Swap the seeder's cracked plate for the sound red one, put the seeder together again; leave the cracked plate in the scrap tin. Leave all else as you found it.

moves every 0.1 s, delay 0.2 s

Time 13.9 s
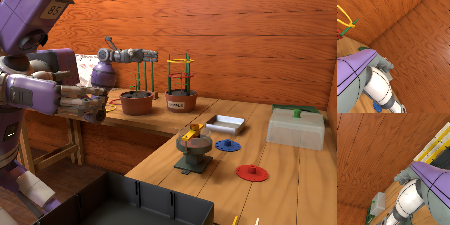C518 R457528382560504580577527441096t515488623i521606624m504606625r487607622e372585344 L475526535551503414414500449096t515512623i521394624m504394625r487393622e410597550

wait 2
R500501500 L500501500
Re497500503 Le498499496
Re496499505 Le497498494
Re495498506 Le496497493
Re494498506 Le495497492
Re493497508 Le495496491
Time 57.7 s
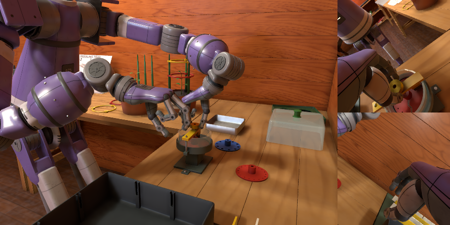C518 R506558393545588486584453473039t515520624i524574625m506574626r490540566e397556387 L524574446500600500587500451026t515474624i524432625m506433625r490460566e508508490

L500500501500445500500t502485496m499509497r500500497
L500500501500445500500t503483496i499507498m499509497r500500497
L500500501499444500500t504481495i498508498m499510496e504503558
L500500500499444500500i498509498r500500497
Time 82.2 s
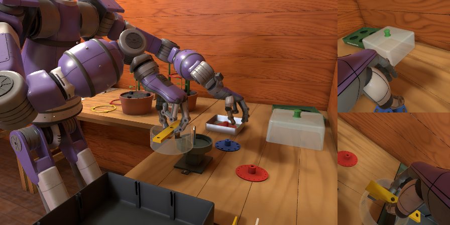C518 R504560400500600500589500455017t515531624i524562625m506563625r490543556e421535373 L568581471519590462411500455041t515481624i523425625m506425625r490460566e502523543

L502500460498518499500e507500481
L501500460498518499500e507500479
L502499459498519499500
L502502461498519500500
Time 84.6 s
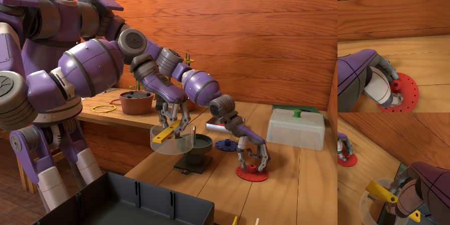C518 R504560400500600500589500455017t515531624i524562625m506563625r490543556e421535373 L568605429490588453402500520031t515476624i523429625m506430625r490460566e502531506

Lt501488497i499506499m500506499r500500497
Lt501483495i499508498m500508498r500500497
Lr500500497
Lt502486496i500507499m499508498r500500497
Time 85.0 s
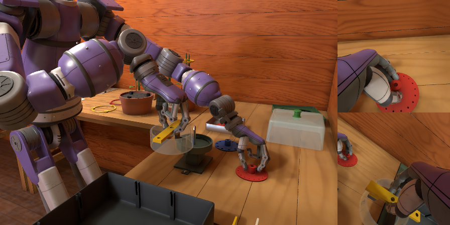C518 R504560400500600500589500455017t515531624i524562625m506563625r490543556e421535373 L568605429490588453402500520021t515470623i523433624m506434624r490460564e502531506

Lt501493498i500504499m499505499
Lr500499497
L500498500t501489497i499504499m500506499e502496502
L500484500t501490497m500504499r500499497e506491512
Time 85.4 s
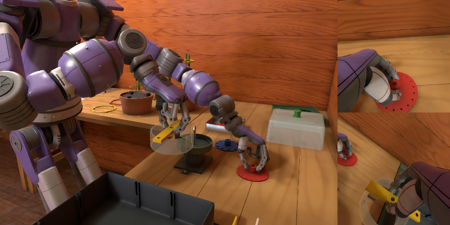C518 R504560400500600500589500455017t515531624i524562625m506563625r490543556e421535373 L568605429490588453402500520017t515468623i523436624m506435624r490460560e502531506

L500467500t501491498i500503500e509486521
L500454501i500504499m500505498r500499498e511480526
L500448500t501489497i500505499m500506498e511478524
L499447500t501487496i499507498m499507497r500499499e510477521
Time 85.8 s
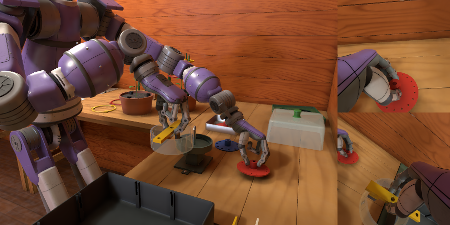C518 R504560400500600500589500455017t515531624i524562625m506563625r490543556e421535373 L568599429490588453402500520017t515467623i523435625m506435625r490459557e504528511

L497448500500500500500t501486495e508477518
L489453504500497500500t501484495i499509498m499509497r500499500e505481521
L478461508501493500500m500509497e502487525
L465477512502488501500e498496525
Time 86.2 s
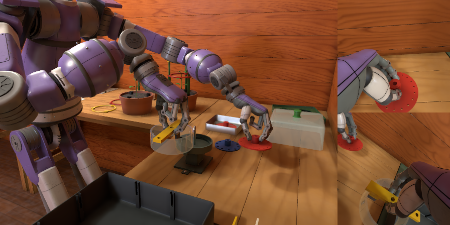C518 R504560400500600500589500455017t515531624i524562625m506563625r490543556e421534373 L567574430491588453402500519016t516467623i523435625m506436624r490457556e509517522

L456487515502484501500e495502522
Rt502518494i498490497m500491496 L452494517502482500500e494506518
L451497517502484500500e494508512
L448501518502486501500e494509510
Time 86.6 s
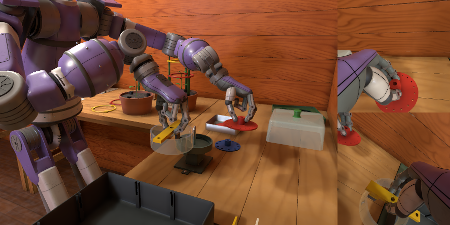C518 R504560400500600500589500455017t515531624i524562625m506563625r490543556e421535373 L555565435498589454400500503016t515467623i524436625m506436625r490457556e508516530

L450502518501489501500e494509508
L455506516501492501500e495510506
L463506513501494501500e496510502
L476510508501496501500e496509500
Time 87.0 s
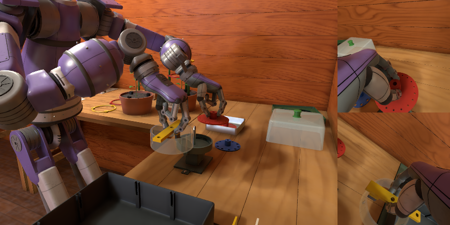C518 R504560400500600500589500455017t515531624i524563625m506563625r490543556e421535373 L534564443508589456402500482016t515467623i524436625m506436625r490457556e506519535

L487514504e496508499
L495511501
hold
L500501500501500500500
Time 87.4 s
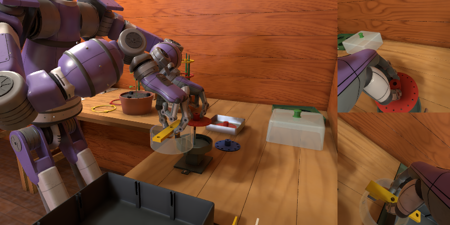C518 R504559400500600500589500455017t515531624i524563625m506563625r490543556e421535373 L524567447511590457403500476016t515467623i524436625m506436625r490457556e504523536

hold
hold
L499503499499500499500
L497506499498500498500
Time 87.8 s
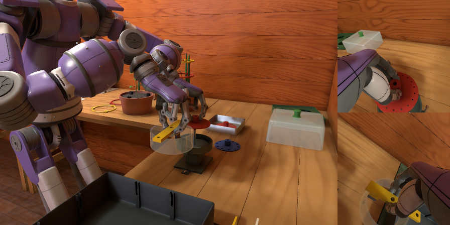C518 R504560400500600500589500455017t515531624i524563625m506563625r490543556e421535373 L523569447511590458403500476016t515467623i524436625m506436625r490457556e504524536

L498507499499500498500
L499507500
L500505500
hold
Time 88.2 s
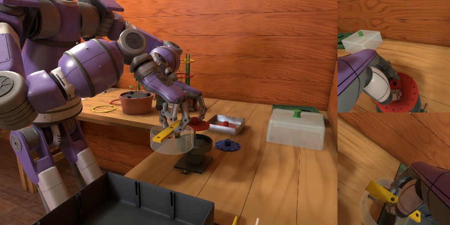C518 R504560400500600500589500455017t515531624i524563625m506563625r490543556e421535373 L523571447513589457403502476016t515467623i524436625m506436625r490457556e503526536

hold
hold
L500502500
L501503500
L500504500
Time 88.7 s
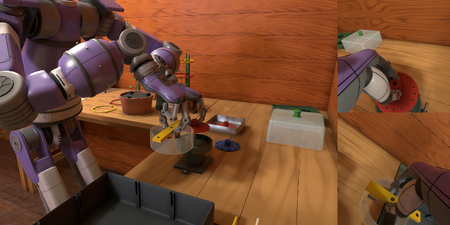C518 R504560400500600500589500455017t515531624i524563625m506563625r490543556e421535373 L523572447513589457403502476016t515467623i524436625m506436625r490457556e503526536

L499504501
L499504500
L500503499
L500503499
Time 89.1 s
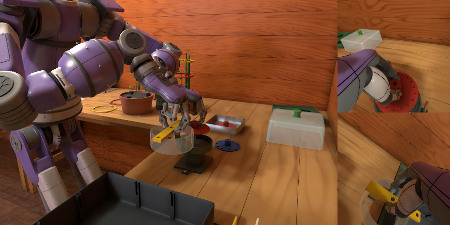C518 R504560400500600500589500455017t515531624i524563625m506563625r490543556e421535373 L523573447512589457403502476016t515467623i524436625m506436625r490457556e503527536

L500504501
L500504501
L500504501500500500500
hold
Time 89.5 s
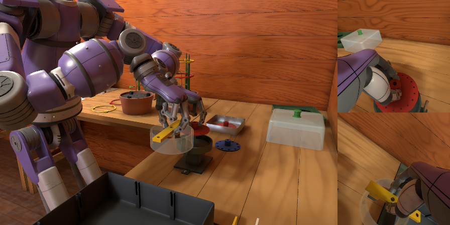C518 R504560400500600500589500455017t515531624i524563625m506563625r490543556e421535373 L523575447513589457403502476016t515467623i524436625m506436625r490457556e502527536

L500500500
L500502500
L500511500
L500521500e497506498
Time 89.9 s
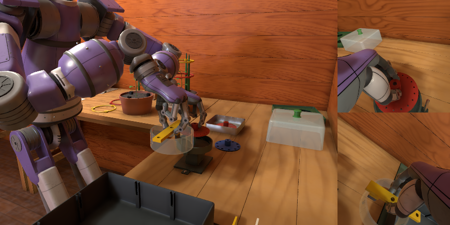C518 R504560400500600500589500455017t515531624i524563625m506563625r490543556e421535373 L523575447513589456403502476016t515467623i524436625m506436625r490457556e502527536

L499524500e496506498
L500520500e496506498
L500516500
L500513500t501488496i498507498m500507498
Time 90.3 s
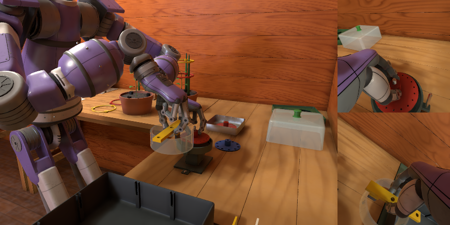C518 R504559400500600500589500455017t515531624i524563625m506563625r490543556e421534373 L523583447513589457403502476016t515467623i524436625m506436625r490457556e500530535

L500506500t500496499i499502499m500502499
Lt500501500i500499500m500499500
Lt500501500i501499500
Lt500502500i501498500m500498500
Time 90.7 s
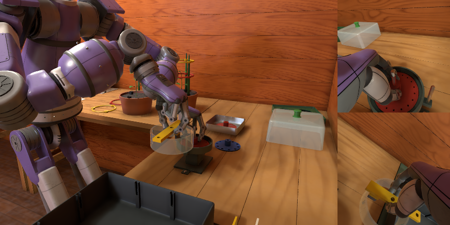C518 R504560400500600500589500455017t515531624i524563625m506563625r490543556e421535373 L523587447513589456403502476017t515468623i523436625m506436625r490457556e500532535

L500501500t500502500i500498500m500497500
Lt500502500i500497500m500497500
Li500498500m500497500
Li500499500m500497501
hold
Lm500498501
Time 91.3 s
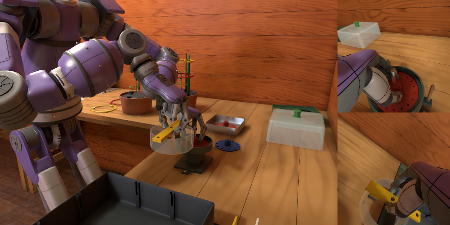C518 R504560400500600500589500455017t515531624i524563625m506563625r490543556e421535373 L523588447513589456403502476024t515471624i524432625m506433624r490457556e500532535

hold
Lm500498501
L500498500t500504500i500498500m500495501r500501501
L500484500t500510501i500492500m499488501r500502505
L501467500m500490500r500501505
L501457502t500507500m500496500r500501505e510482504
L501458507501500500500t500503500m500501500r500501505e510479507
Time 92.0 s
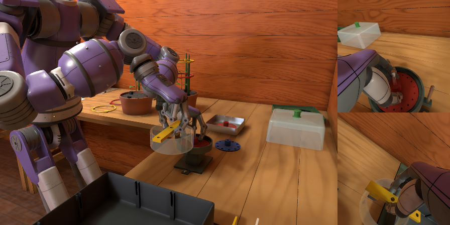C518 R504560400500600500589500455017t515531624i524563625m506563625r490543556e421535373 L523583447513589456403502476036t515477624i524427625m506424625r490458559e501530536

L502469523506501502500t500502500m500502500r500501505e505477518
R501499503 L504482539511503503500e499476530
R506500515 L505494550513504503500e493476538
R512501529 L504502553513505503500e489478539
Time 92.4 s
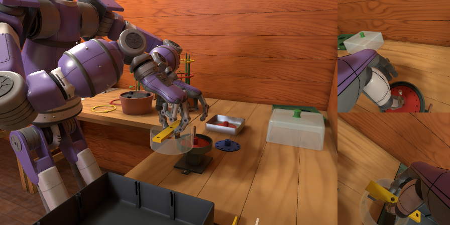C518 R504559400500600500589500455017t515531624i524563625m506563625r490543556e421535373 L524568453511592461403502477044t515482624i524424625m506423625r490459565e503520543

R517500541 L505503555514504504500e486477539
R519500548499500500500 L505504555515504504500e484479535
R520499550 L506506553515504503500e483480532
R520501550 L504512550514504504500
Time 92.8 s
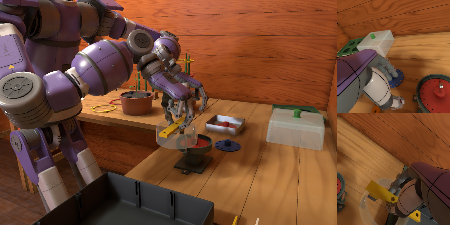C518 R510560413500600500589500455017t515531624i524563625m506563625r490543556e433536383 L526568477505598480401502484044t515483624i524424625m506423625r490459566e497510560

R520500549 L504519540511503503500
R519500547499500499500 L503526528508502502500
R516503542 L501532517
R513507533e515497525 L500535509
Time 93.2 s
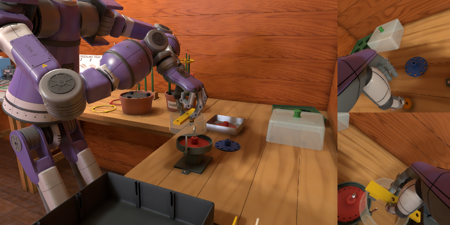C518 R517560432500600499589500455017t515531624i524563625m506563625r490543556e443536395 L527573495500600496401500489044t515483624i524424625m506423625r490459566e493506567

R508515519 L500537503
R503521507 L500535500
R500525501 L500533499
R499522500 L499528500
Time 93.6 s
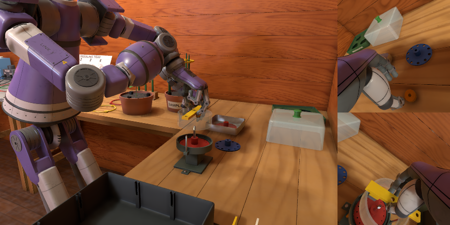C518 R523563446500600498589499455017t515531624i524563625m506563625r490543556e450536406 L528588500500600500401500490044t515483624i524424625m506423625r490459566e491511567

R499514499 L499517501
R500505500 L500506500500501500500
hold
hold
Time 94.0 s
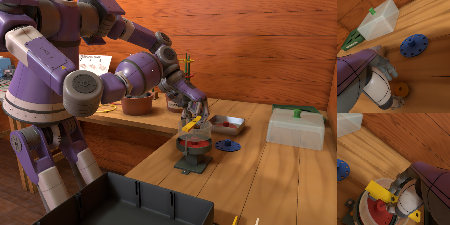C518 R523572446500600498589499455017t515531624i524563625m506563625r490543556e447539407 L528599500499600500401500490044t515483624i524424625m506423625r490459566e492516564

R500501499 L501507500e503501497
R500504499 L502514500t500497500i500502500m500503500e503504494
R500506499 L501515500i500501500m500501500
R500505500 L500513500t501491499i499504500m500504499r500500498
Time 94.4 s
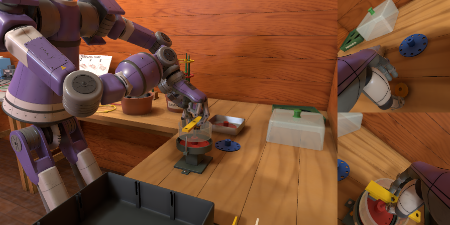C518 R523572446500600498589499455017t515531624i524563625m506563625r490543556e447540407 L528601500500600500400500491044t515483624i524424625m506423625r490459566e492516564

R499506500 Lt500496500i500504500m500504500r500501500
R500503500 L500503499t500496500i500504500m500504500
R500501500 Lt499498500i500504500m500504500r500500501
L500500500t500497500i500504500m500504500
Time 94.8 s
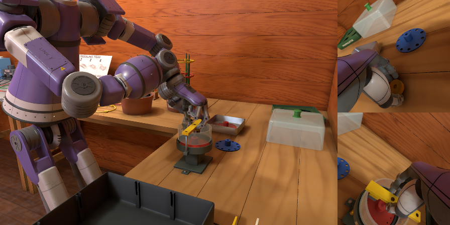C518 R523575446500600498589499455017t515531624i524563625m506563625r490543556e446540407 L528606500500600500400500491033t515476624i524428625m506428625r490460565e492519562

Lt500496500i500504500m500504500
R500500500 Li500504500m500504500
Lt500501500i500502500m500504500
R500501500 Lt500497500i500501500m500501500
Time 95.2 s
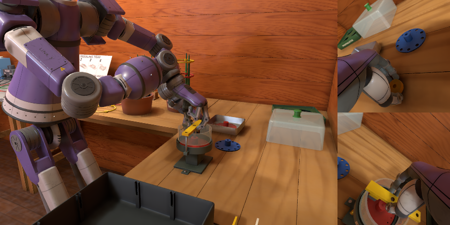C518 R523575446500600498589499455017t515531624i524563625m506563625r490543556e446540407 L528606500500600500400500491027t515474624i524432625m506432625r490460566e492519562

R500502501500499500500 Lt501489498i499504499m500503499r500500498
R500504501 Lt502481495i499507498m500506498r500500497
R500505500 Lt502480493i499509497m500508496
R500505500 Lt501480494i499511497m500510496r500500497
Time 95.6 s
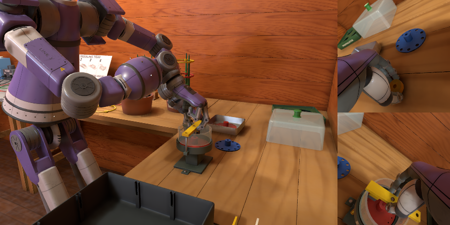C518 R523576446500600498590499456017t515531624i524563625m506563625r490543556e446540407 L528606500500600500400500491024t515473625i524433625m506434625r490460565e492519562

R500504500 Lr500500497
R500503500
Lt502481494r500500497
hold
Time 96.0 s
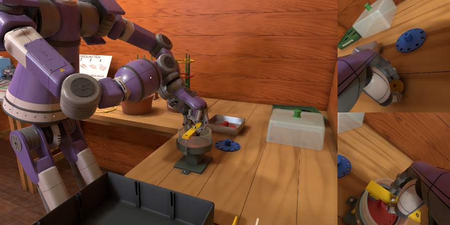C518 R523578446500600498590499456017t515531624i524563625m506563625r490543556e446541407 L528606500500600500400500491023t515472624i524433625m506434625r490460561e492519562

hold
R500501500 Lr500499498
R500503500500501500500t502513496i499493498m499493497
R500503500t501505499i500497499m500497499
R500501500t500499500i500501500m500501500 Lr500499499
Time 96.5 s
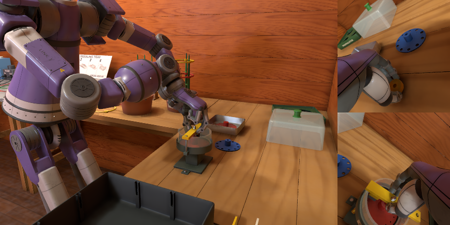C518 R523579446500600498590499456017t515531624i524563625m506563625r490543556e445541407 L528606500500600500400500491023t515472624i524434625m506434625r490459558e492519562

Rt500499500
Rt500499500i500502500m500502500
Rt500498500i500502500m500503500 Lr500499499
Rt500496500i500505500m500505500r500499502
Rt500496500i500504500r500499505
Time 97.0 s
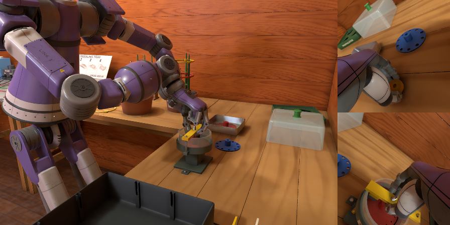C518 R524579446500600498589499455021t516528624i524565625m506565625r490543556e445542408 L528606500500600500400500491023t515472624i524434625m506434625r490458557e492519562

Rr500499505
Rr500499506
Rr500499505
Rr500499504
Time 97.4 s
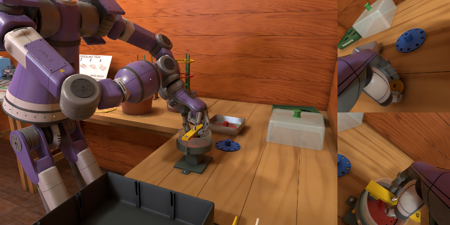C518 R523579446500600498589499455029t515525624i524569625m506569625r490542560e445542408 L528606500500600500400500491023t515472624i524434625m506434625r490457556e492519562

hold
Rr500500501
R500497500t500497500i500503500m500503500 L500497500
R500484499t500495500i500505500m500505500 L500483500t503480494i498511497
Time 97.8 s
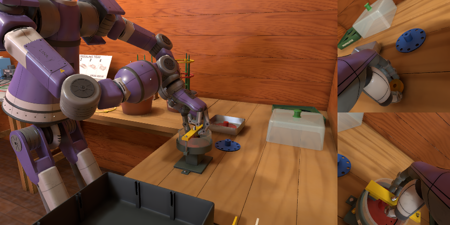C518 R523579446500600498589499455030t515524624i524569625m506569625r490540565e445542408 L528606500500600500400500491023t515472624i524434625m506434625r490457556e492519562

R500469497e509488494 L500467500
R503461490499499498500 L500457500
R506462480498498496500 L500455500
R510466467498497493500 L501453499
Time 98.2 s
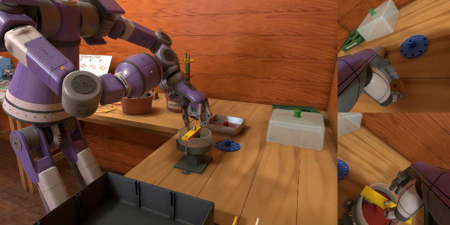C518 R524571445501600498589498455039t515520624i524574625m506574625r490540566e447539406 L528597500500600500400500490023t515472624i524433625m506434625r490457556e492515564

R512473458497497492500 L500454498
R513477454497496491500 L499456492
R514478454497496490500e486489467 L499459484e509490494
R514478453496497490500e485488468 L498468468e520499479
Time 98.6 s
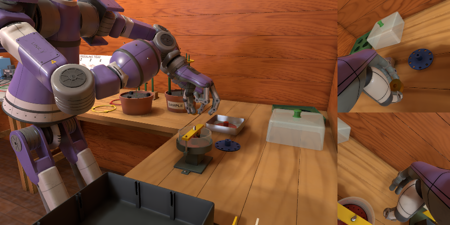C518 R528557430511599494590487459040t515520624i524574625m506574625r490540566e446534397 L528577500500600500400500490023t516472624i524433625m506435625r490457556e491507569

R514477453496497490500 L498478454500501500500
R514478452497496489500 L497488445
R514478453497496490500 L497495444500501500500
R514477453497496490500 L496498442500502500500
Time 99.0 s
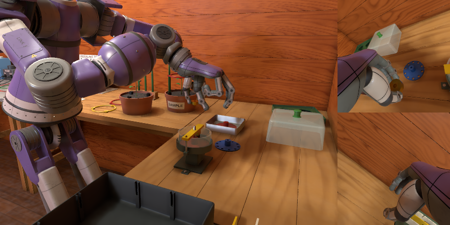C518 R535546408528595490589470466040t515520624i524574625m506574625r490540566e438529381 L527564482500600500400500491023t516472624i524433625m506435625r490457556e501509556

R513478455497496490500 L496499443e519511443
R511482460497497491500 L496499443500502499500e515508442
R509487469498498493500 L496500448e509507448
R505493482499499496500 L497509462e503509463
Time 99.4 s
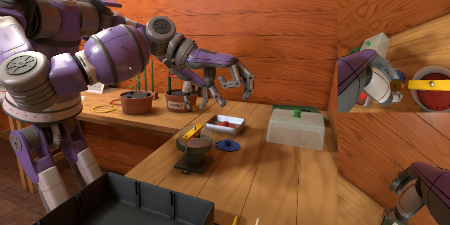C518 R540538390540591487586458472040t515520624i524574625m506574625r490540566e434525375 L525564460500600500400500493023t516472624i524433625m506435625r490457556e508514537

L499517479e499510479
R500500501 L499515492e498507493
hold
hold
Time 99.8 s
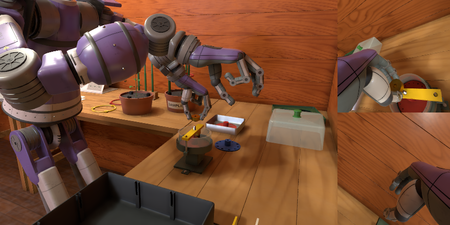C518 R542535384544589487585454474040t515520624i524574625m506574625r490540566e431523372 L524568446500600501400500494023t516472624i524433625m506435625r490457556e509517520

R500501500500500500500
L500501500
R500500500 L500504500
L499508501
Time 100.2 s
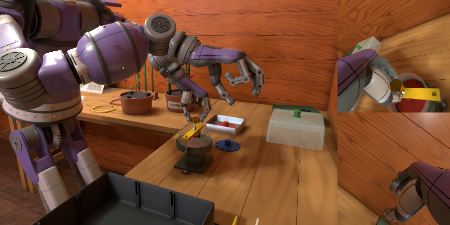C518 R542535384545589487585453474040t515520624i524574625m506574625r490540566e431523372 L524569446500600500400500494023t516472624i524433625m506435625r490457556e509518520

L498510500
L499509500
hold
hold
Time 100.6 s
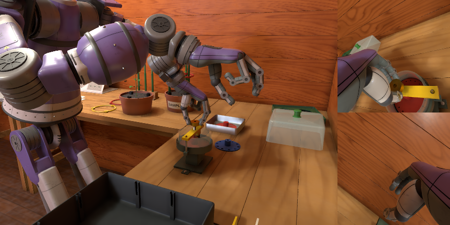C518 R542535384545589487585453474040t515520624i524574625m506574625r490540566e431523372 L523572446500600500400500494023t516472624i524433625m506435625r490457556e508519520

hold
L500503500
L500505500500504501500
L500504500500523501500
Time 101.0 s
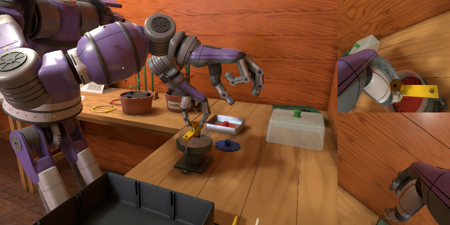C518 R542535384545589487585453474040t515520624i524574625m506574625r490540566e431523372 L523573446500600500400500494023t516472624i524434625m506435625r490457556e508520520

L500502500499544500500e501484538
L500502500499555500500
L500501500500556500500t502480494m500508498
L499502500500552500500e498479528
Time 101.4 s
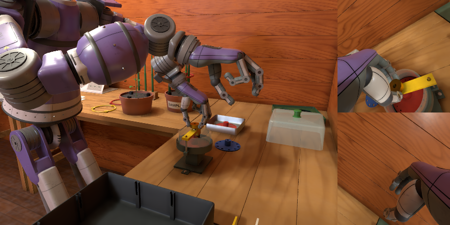C518 R542535384545589487585453474040t515520624i524574625m506574625r490540566e431524372 L523574446500600500407500536022t516472624i524434625m506435624r490457556e508517528

L499502500500550501500
L499502500499544501500e503476507
L499502500499538501500
L499502500499536501500
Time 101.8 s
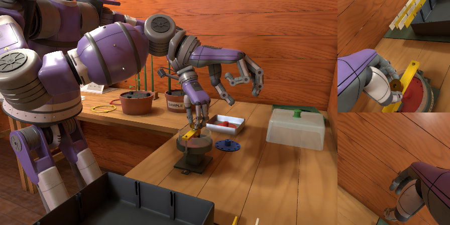C518 R542535384545589486585453474040t515520624i524574625m506574625r490540566e431524372 L524574446500600501462499592023t515472624i524434625m506435625r490457556e509506541

L499502500500534500500
L499502500500536500500
L499502500500537500500e504507483
L499502500500541501500
